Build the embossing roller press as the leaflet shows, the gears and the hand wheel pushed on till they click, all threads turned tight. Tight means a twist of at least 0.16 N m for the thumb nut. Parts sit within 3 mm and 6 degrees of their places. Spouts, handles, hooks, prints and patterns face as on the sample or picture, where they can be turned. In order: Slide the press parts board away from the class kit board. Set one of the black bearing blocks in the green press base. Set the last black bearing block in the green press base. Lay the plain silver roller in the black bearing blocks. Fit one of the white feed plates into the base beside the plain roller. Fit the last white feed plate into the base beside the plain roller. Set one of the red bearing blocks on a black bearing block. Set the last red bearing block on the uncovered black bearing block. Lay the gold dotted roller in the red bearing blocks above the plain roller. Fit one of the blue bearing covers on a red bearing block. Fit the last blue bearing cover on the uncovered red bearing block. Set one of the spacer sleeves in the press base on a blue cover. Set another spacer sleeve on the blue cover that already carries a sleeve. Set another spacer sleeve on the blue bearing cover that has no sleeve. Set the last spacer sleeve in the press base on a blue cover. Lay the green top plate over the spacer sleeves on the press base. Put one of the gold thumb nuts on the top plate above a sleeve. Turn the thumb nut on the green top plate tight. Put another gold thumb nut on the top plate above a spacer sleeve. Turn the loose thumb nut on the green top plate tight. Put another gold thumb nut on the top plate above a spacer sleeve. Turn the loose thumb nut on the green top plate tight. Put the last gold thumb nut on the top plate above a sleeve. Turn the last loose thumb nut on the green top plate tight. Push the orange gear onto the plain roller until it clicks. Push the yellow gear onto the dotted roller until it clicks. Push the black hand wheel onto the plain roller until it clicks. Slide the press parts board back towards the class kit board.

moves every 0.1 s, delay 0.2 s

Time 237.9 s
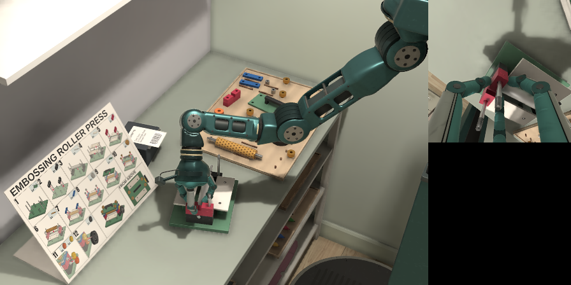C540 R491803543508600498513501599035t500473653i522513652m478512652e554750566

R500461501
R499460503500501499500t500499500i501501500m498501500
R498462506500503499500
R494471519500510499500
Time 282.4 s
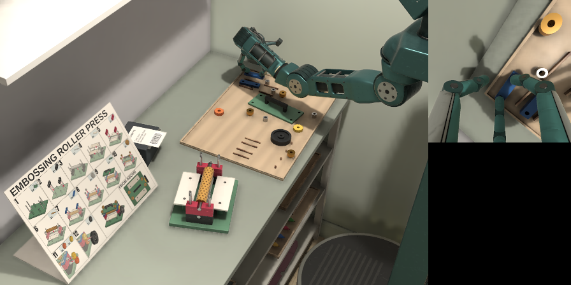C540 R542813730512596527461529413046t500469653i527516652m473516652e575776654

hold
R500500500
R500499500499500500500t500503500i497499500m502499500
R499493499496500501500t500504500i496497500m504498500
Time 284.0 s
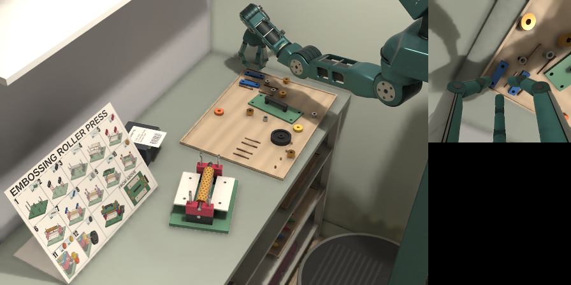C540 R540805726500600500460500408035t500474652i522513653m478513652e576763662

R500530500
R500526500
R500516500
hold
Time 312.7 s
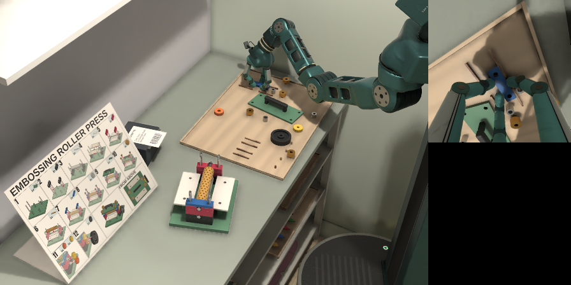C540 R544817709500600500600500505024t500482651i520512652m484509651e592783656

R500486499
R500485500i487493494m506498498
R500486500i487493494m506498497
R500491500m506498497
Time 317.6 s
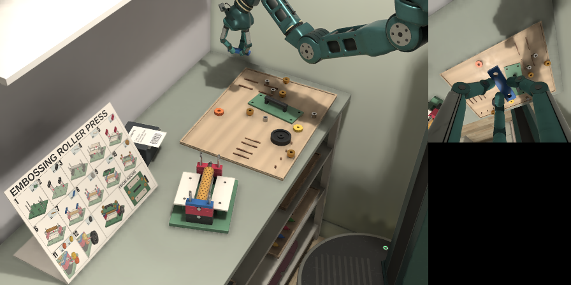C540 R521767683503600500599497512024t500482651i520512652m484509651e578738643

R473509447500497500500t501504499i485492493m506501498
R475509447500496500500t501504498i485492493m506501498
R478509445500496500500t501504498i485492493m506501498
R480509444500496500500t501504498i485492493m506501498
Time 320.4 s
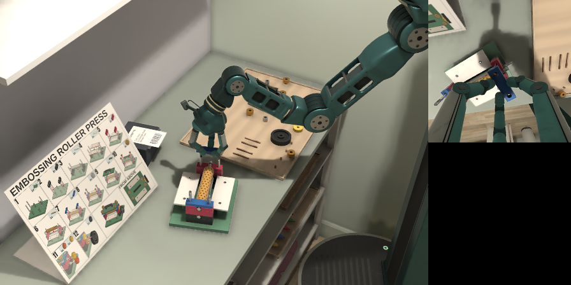C540 R500785579500600505593499536024t500482652i520512652m484509651e575757587

R500505500t501504498i485493493m506501498
Rt501504499i485493493m506501499
R500501500t501504499i485493493m506501498
Rt501504499i485493493m506501498
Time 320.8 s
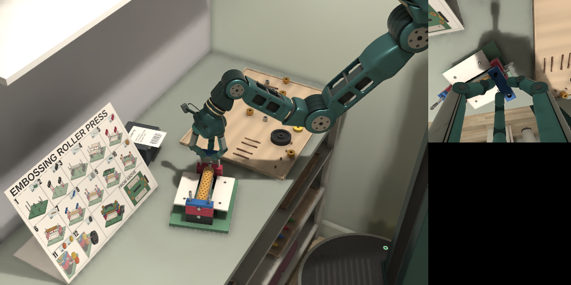C540 R500788579500600505593498536024t500482651i520512652m484509651e576758587

Rt501504498i485493493m506500498
R500503500t501504498i485493493m506501498
R501512500t501504498i485493493m506501498
R501522501t501504498i485493493m506501498
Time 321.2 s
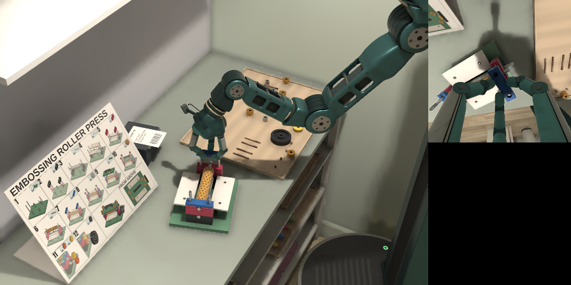C540 R500788579500600505593498536024t500482652i520512652m484509651e576758587

R500525500t501504498i485493493m506501498
R499521500t501503499i490495495m504500499
R500512500t500501500i497498499m501500500
Rt500499500i501500500m499500500
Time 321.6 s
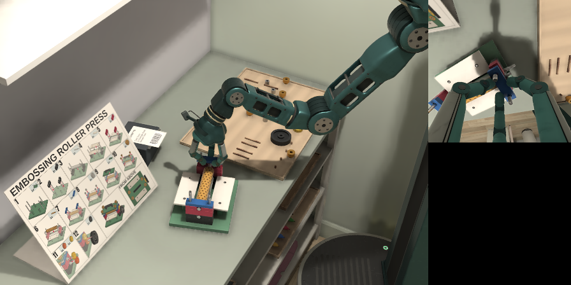C540 R500794579500600505593498536024t500482651i520512652m484509651e578760587

Rt500498500m499501500
Rt500498500i501501500m498501500
Rt500497500i502501500m497502500
Rt500493500i504502499m495503500
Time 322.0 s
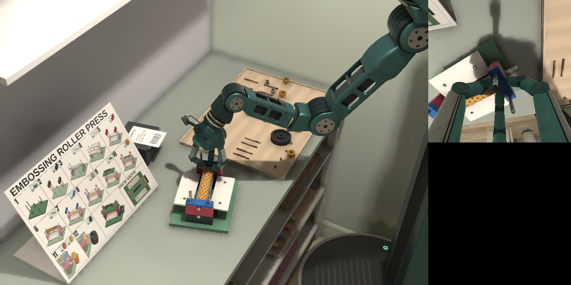C540 R500799578500600505593498536026t500481652i522513653m483510651e579760587

Rt500493501i503502500m493504501
Ri501500500m496502501
hold
hold
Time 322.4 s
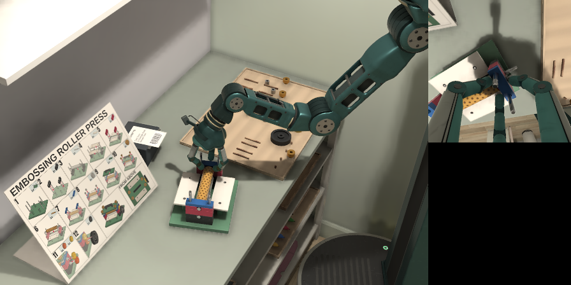C540 R500799579500600505593498536037t500474652i525515652m478513651e579760587

hold
R500486500
R500473500t500503500i498499500m502499500
R499464501t500506500i496497500m504498500
R501465505
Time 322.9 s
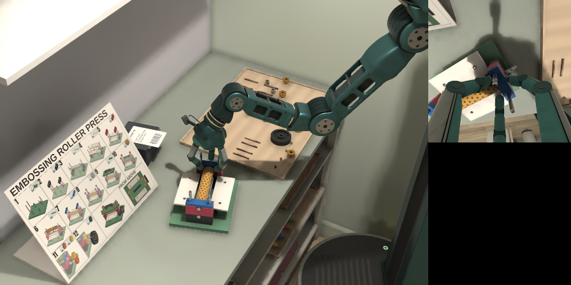C540 R500797579500600505593498536039t500472653i525514653m476514652e579760587

R504475522500501499500t500504500i496497500m504498500
R508491541500503498500t500503499i497498499m503498499
R512503553500504498500t500506497i493496497m507496497
R515508556500504498500t500499500i499499500m501500500
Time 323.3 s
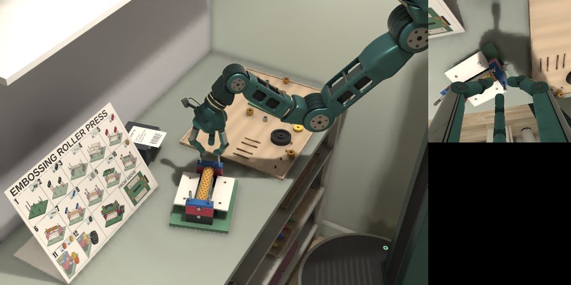C540 R500783582500600505593498536029t500478653i521512653m480512652e575757589

R519511555500503498500t500498501
R521513553500503499500
R524514552500503499500
R526514550499504499500
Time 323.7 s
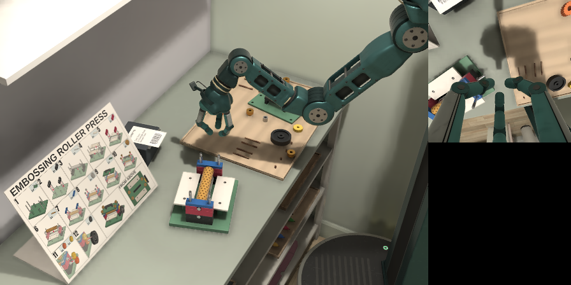C540 R506786605503600505595496531024t500480652i517510652m483510651e578760599

R529514549499504499500
R531515547499504500500
R534516545499504500500
R536515543499504501500
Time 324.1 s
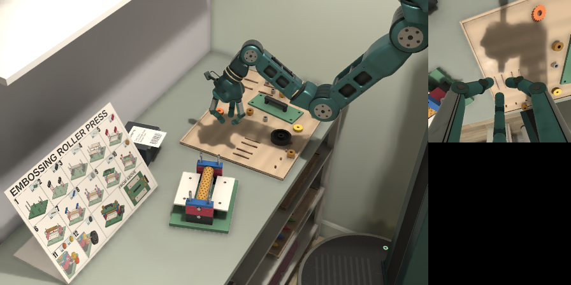C540 R516792626504600504597495526025t500479653i518510652m482510652e586763608

R538514541500504501500
R539515538500505501500
R537514532499505501500
R532511525499504501500
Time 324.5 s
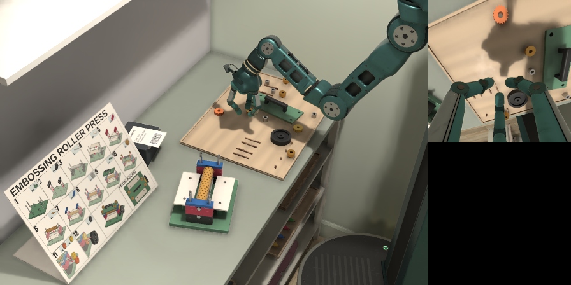C540 R531798645503600502598497520025t500479653i518510652m482510652e597767614

R526509519500503501500
R521507514500502501500
R512504508
hold
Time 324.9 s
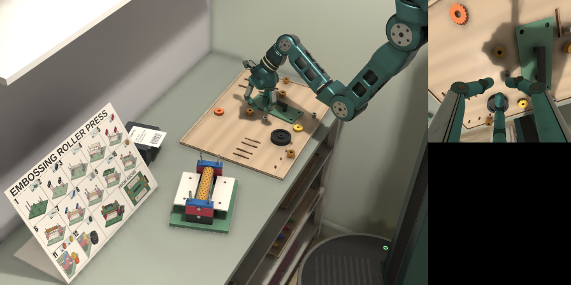C540 R544803656501600500599499514025t500479653i518511652m482510652e605769615

hold
hold
hold
R500513500
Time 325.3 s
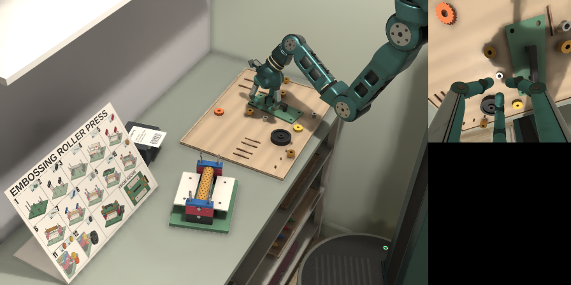C540 R547804659500600500599500513025t500479653i518511652m482510652e607770616

R500526500
R500531500
R500526500
R500516500
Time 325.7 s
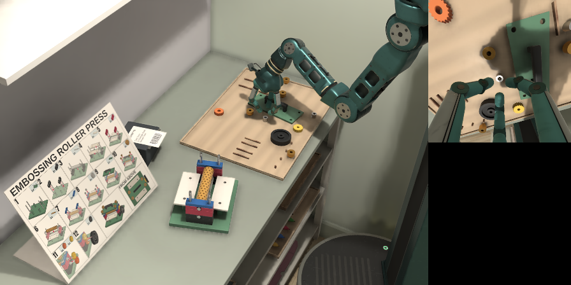C540 R547809659500600500599500513025t500479653i518511652m482510652e608770615

hold
hold
Rt500503500i498499500m501499500
Rt500509500i493496500m506496500
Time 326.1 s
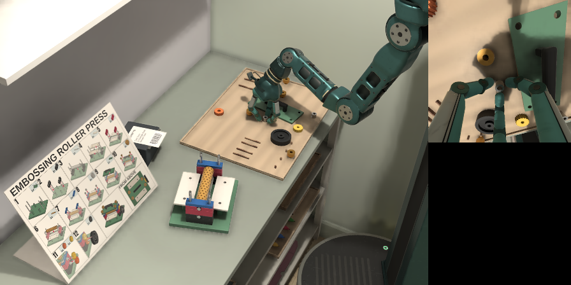C540 R547817659500600500599500513025t500479653i518511652m482510652e609771613

Rt500501500i499499500m501499500
Rt500504498i494496497m506497498
Rt500504500i497498500m502499500
Rt500504501m503498501
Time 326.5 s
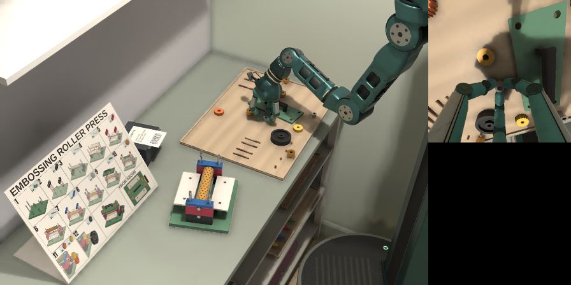C540 R547816659500600500599500513017t500483653i515508652m485509652e609771613

Rt500499500i501500500m501500500
Rt500502498i495497497m505497497
Rt500505496i491495494m509495494
Ri492496496
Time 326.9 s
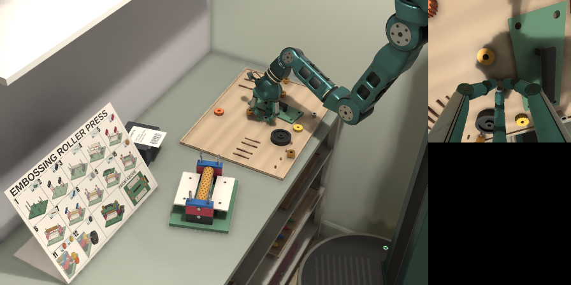C540 R547816659500600500599500513014t500485653i513508653m486508653e609771613

Rt500504498i495497497m505497497
hold
hold
R500497500m506497497
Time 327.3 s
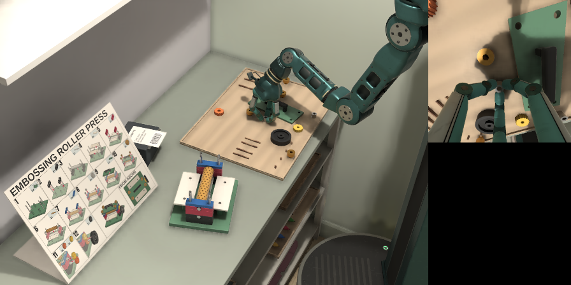C540 R547817659500600500599500513012t500485652i512507651m487507651e609771613

R500494500t500504498
R500489500i494497497
R500487500m507496497
R500485500
